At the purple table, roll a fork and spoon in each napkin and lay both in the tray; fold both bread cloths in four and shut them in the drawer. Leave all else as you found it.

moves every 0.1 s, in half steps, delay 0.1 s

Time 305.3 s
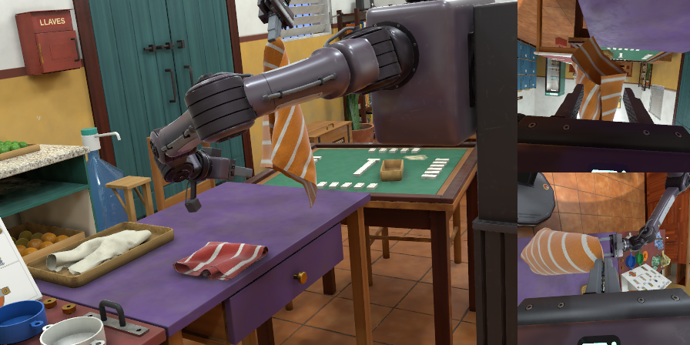C513 R506511640483572432456433440002e597476674 L478583601556534575420500560058e481528485

hold
hold
hold
hold
hold
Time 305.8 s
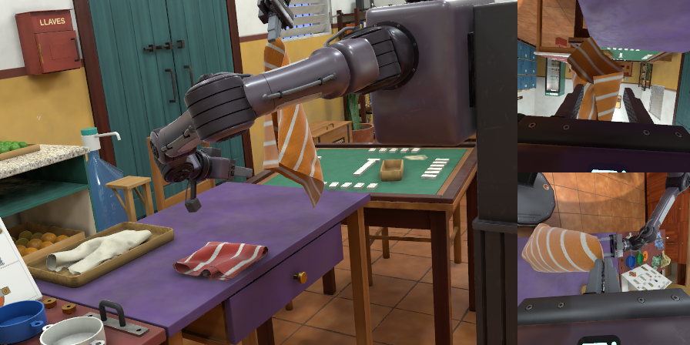C513 R506512640483572432456433440002e597476674 L478583601556534575420500560058e481528485

hold
hold
hold
hold
hold
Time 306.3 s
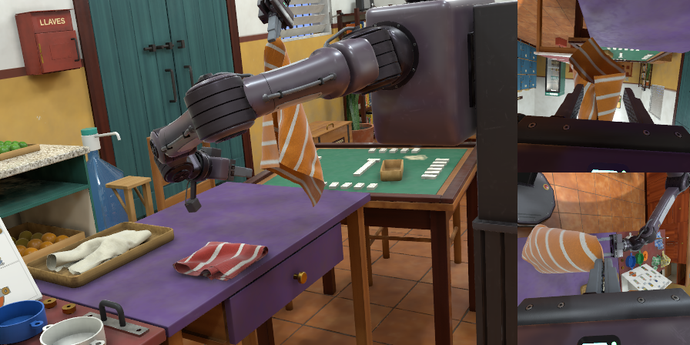C513 R506512641483572432456433440002e597476674 L478583601556534575420500560058e481528485

hold
hold
hold
hold
hold
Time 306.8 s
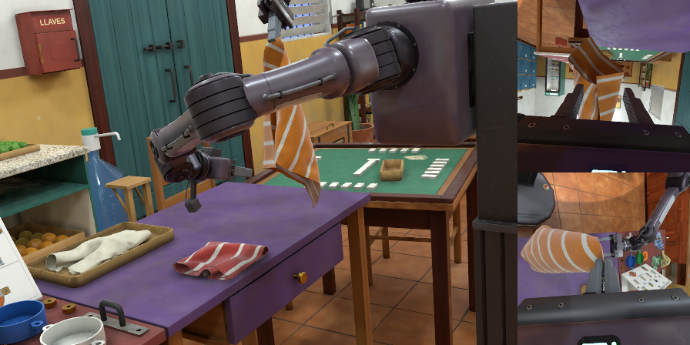C513 R506512641483572432456433440002e597476674 L478583601556534575420500560058e481528485

hold
hold
hold
hold
hold
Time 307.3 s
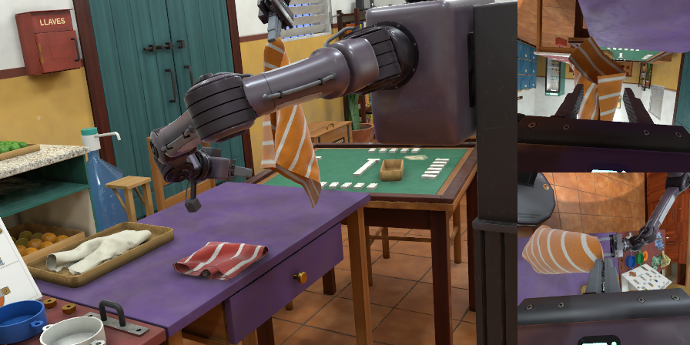C513 R506512641483572432456433440002e597476674 L478583601556534575420500560058e481528485

hold
hold
hold
hold
hold
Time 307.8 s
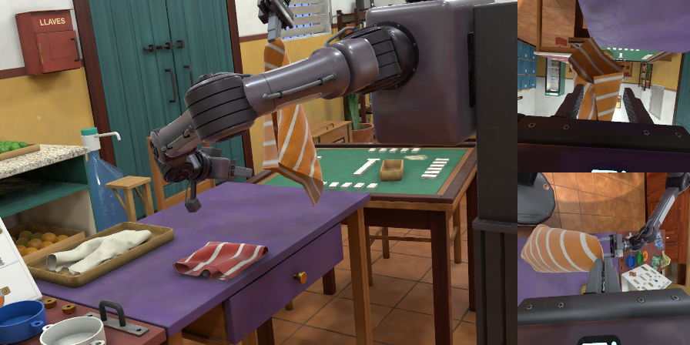C513 R506512641483572432456433440002e597476674 L478583601556534575420500560058e481528485

hold
R504500501498502499500 L506498502500496500500
L509500503502492501500
R504498499497502497500 L513500505504486499500
R504496499496504494500 L516500503505482498496
R502498501496506494500 L518500504505478498500
